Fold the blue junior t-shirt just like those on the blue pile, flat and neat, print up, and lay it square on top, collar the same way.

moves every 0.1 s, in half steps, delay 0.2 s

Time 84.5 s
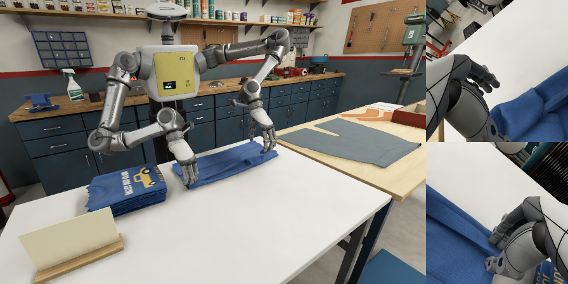C524 R477608407499600501550502413020t516532634i525569635m507569635r489570631e384586451 L549593446494599509450489586086t510500634i525398636m507398636r489398632e585494528

R502498500507500505500t500497500i500503500m500503500r500503500 L500518500509500505500
R502498500505500503500t499495500i500506500m500506500r500506500 L500522500509500505500
R502496502504500501500t499492500i500508500m500508500r500509500 L500526502507500505500
R502496502504500501500t498490500i500510500m500510500r500510500 L501526504505500503500
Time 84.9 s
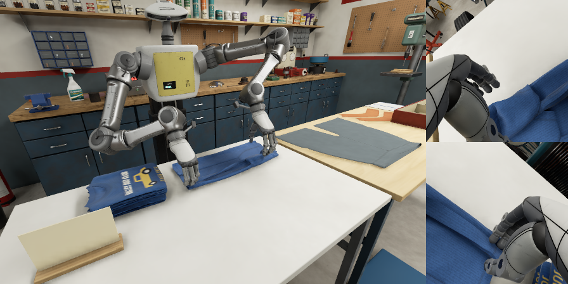C524 R478608407495600508550509414027t515529634i525572635m507572635r489573631e387584449 L548596445490598517450480584086t510500634i525398636m507398636r489398632e583493525

L503524504504500501500
L500520502504500501500
L500516502
L501510504
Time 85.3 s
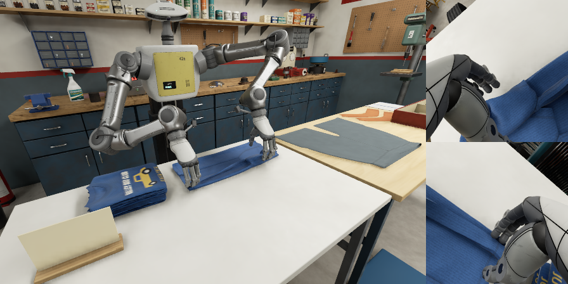C524 R478607406494599510550512414047t513519634i525583636m507583635r489583631e388583448 L548602445487597522451475584086t510500634i525398636m507398636r489398632e582495523

L501506504
hold
hold
hold
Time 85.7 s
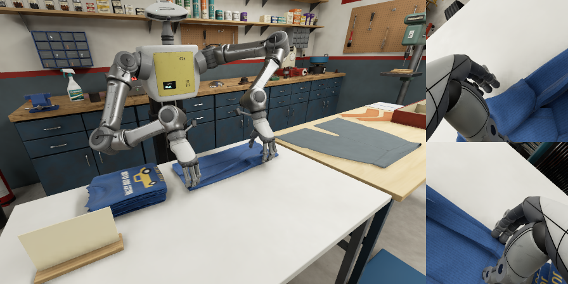C524 R478607406494599510550512414048t513519634i525583635m507583635r489584631e388583448 L548603445487597522451474583086t510500634i525398636m507398636r489398632e582497522

R501500504 L499502508
R499500506 L498504512e489504481
R498500510 L494506517e489504481
R496502513 L489506522
R496502515 L488504528
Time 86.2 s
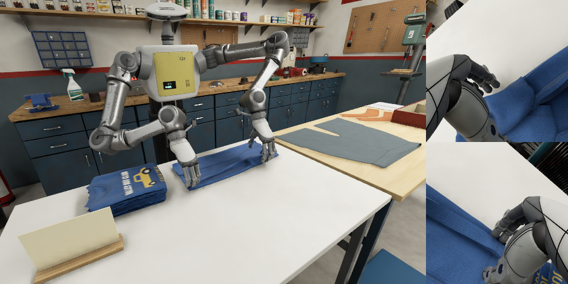C524 R478607407494599510550512414048t513519634i525583635m507583635r489584631e388584448 L548604446487597522451474583086t510500634i525398636m507398636r489398632e582497522

R496500517 L486502530
R496500517 L484502531
R496500515 L485500533
R494500515 L485500533
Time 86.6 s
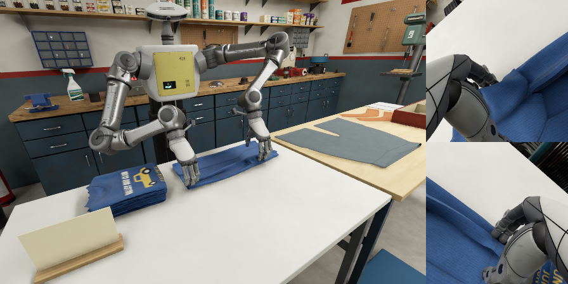C524 R477608410495599510550512414048t513519634i525583635m507583635r489584631e386584449 L545604451487597522451475583086t510500634i525398636m507398636r489398632e583498524

R494500517 L485500533
R494502517 L485500533
R494502517 L485500533e497500492
R494500515 L487500532e492498487
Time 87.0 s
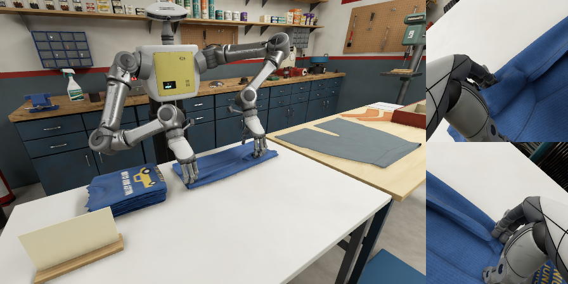C524 R475608412495599510550512414048t513519634i525583635m507583635r489584631e385585450 L541604457487597522451475583086t510500634i525398636m507398636r489398632e585498527

R494498515 L487500532
R494500515 L487500534
R494502517 L487502534
R494500517 L487502532
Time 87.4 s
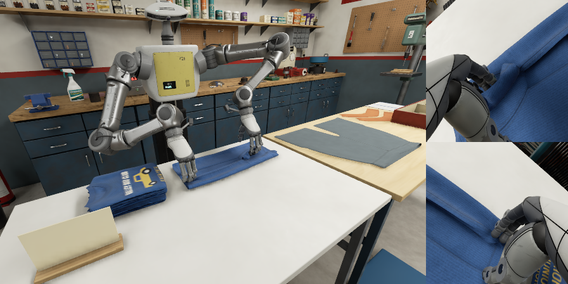C524 R474608415495599510550512414048t513519634i525583635m507583635r489584631e384586452 L538604463487597522451475583086t510500634i525398636m507398636r489398632e586498529

R492500515 L487500532
R492500515 L487500532
R494500515 L485502533
R494500515 L485502535
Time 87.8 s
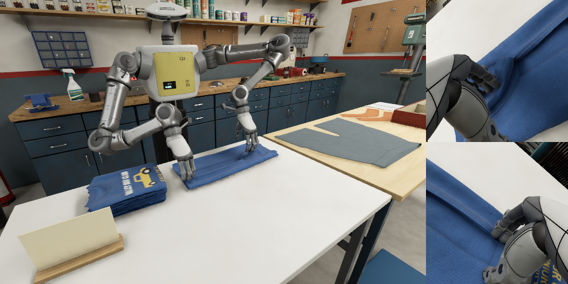C524 R472608418494599510550512414048t513519634i525583635m507583635r489584631e382587453 L535604470487597522451475583086t510500634i525398636m507398636r489398632e587500531

R494502515 L487502534e494504489
R494502515 L487502532e494502487
R494500515 L486500530
R494500515 L488502528
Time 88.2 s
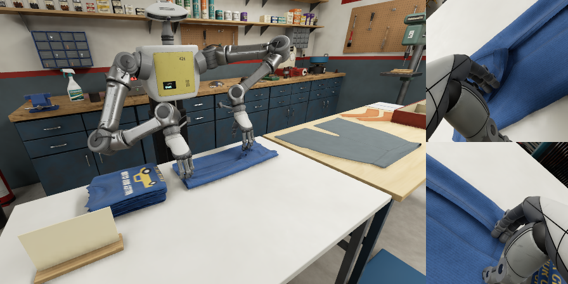C524 R471608420495599510550512414048t513519634i525583635m507583635r489584631e381588455 L532604476487597522451475583086t510500634i525398636m507398636r489398632e588501533

R496500513 L490502526
R497500508 L495502521
R499500506 L496502515
hold
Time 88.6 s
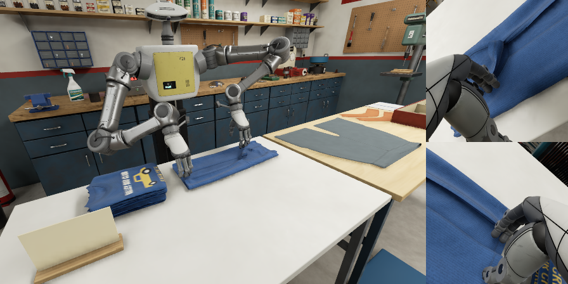C524 R469608423495599510550512414048t513519634i525583635m507583635r489584631e380589456 L529604482487597522451475583086t510500634i525398636m507398636r489398632e589503535

R501500504
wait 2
Rt501505500i500496500m500497500r500496500 L502496502
R501498504500498500500i500495500m500495500r500495500 L504488499500498500500
R501494504i500499500m500499500 L505478495500494500500
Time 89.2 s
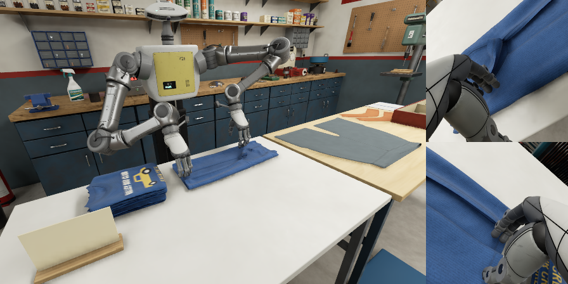C524 R469608423494599510550512414048t513519634i525583635m507583635r489584631e379589456 L528604483487597522451474583086t510500634i525398636m507398636r489398632e589503535

R501490504498498500500t501511498i500495499m500497500 L505472491500492500500
R501486504498496500500t500501500i500499500m499500500 L506470487500490500500e486464476
R501484504498494500500t500498500m500498500 L508470483500488500500e484468474
R501484504498492498500 L509478478500484500500e483476470
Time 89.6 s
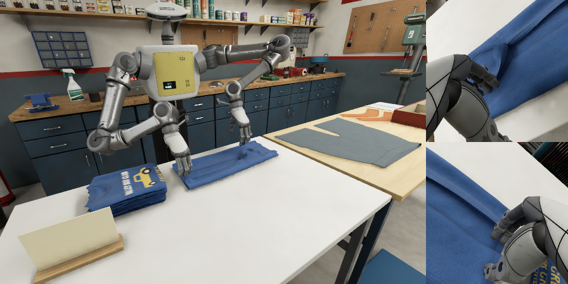C524 R469607423494599510551511415038t514525634i525579635m507580635r489579631e379589456 L529599481486597522448474581086t510500634i525398636m507398636r489398632e589499536

R499482506498490498500 L508486475500482500500e485486468
R499482506498488500500 L508490471500482500500e483494464
R499484506498488498500 L505492467500480500500e480496459
R499484508498486498500 L505492463500480500500e477492455
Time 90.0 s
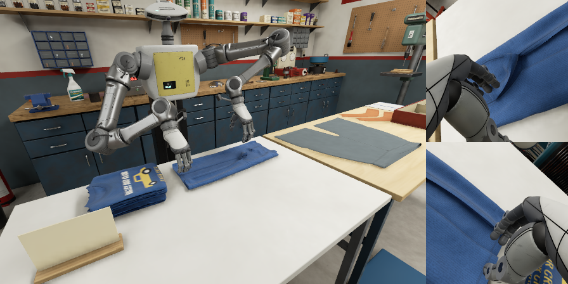C524 R469603424495600508556510418038t514524634i525578635m507578635r489579631e378587454 L531594476484597520439474575086t510500634i525398636m507398636r489398632e587494533

R499486508498484498500 L503494463500480498500e477494453
R499486508498482498500 L503496463500478498500e475500451
R498486510498480498500 L501496464498478500500e473500451
R498486510497478496500 L503500465498478500500
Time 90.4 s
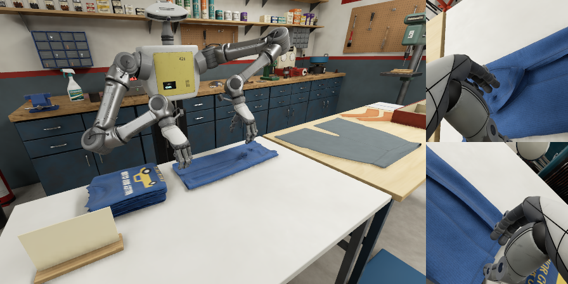C524 R468600424495600506564508424038t514523634i525578635m507578635r489579631e376585452 L531592468481596518428474565086t510500634i525398636m507398636r489398632e584492527

R498488510497476496500 L503504467500478498500
R496488513497472496500 L502514469500476498500
R496490513497470496500 L502522471500476500500
R498490514497470496500 L503528479498484500500
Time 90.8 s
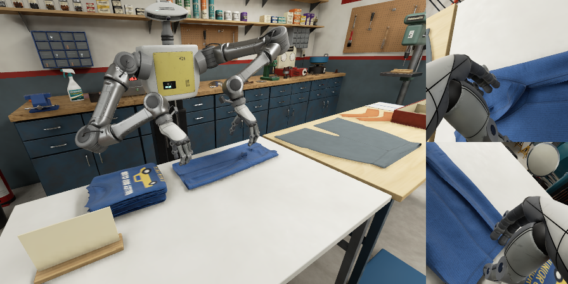C524 R468597426496600503575505434038t514523634i525578635m507578635r489579631e371582451 L532592460478597514419474553086t510500634i525398636m507398636r489398632e580492520

R498490514497470496500 L504532489498492500500
R496492515499470496500 L506536497
R496494515500470498500 L502536500
R496496513500472498500 L500528502
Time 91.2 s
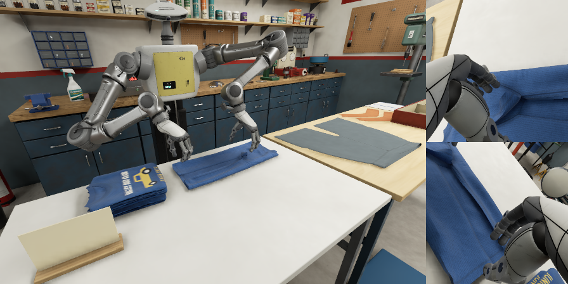C524 R467595428498600500589501454038t514523634i525578635m507578635r489579631e365578449 L532598454476597511412474541086t510500634i525398636m507398636r489398632e578497515

R498496512500472498500 L501518504
R498498512500472500500 L499510506
R498500512500472500500 L495506507
R498500510502472500500 L489502508e480502475
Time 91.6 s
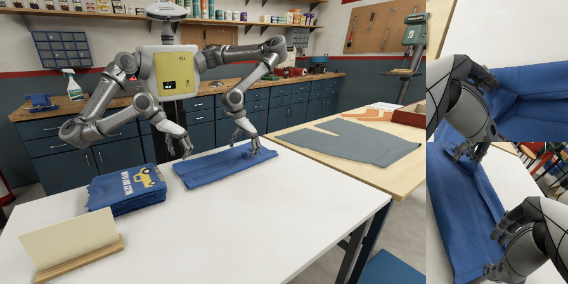C524 R466594430500600499597500475038t514523634i525578635m507578635r489579631e360573447 L532604453476597511412474541086t510500634i525398636m507398636r489398632e578502514

R498500510502472500500 L485502510
R496500511500472500500 L482502513
R498502512500472500500 L482504515
R498502512500474500500 L482504513
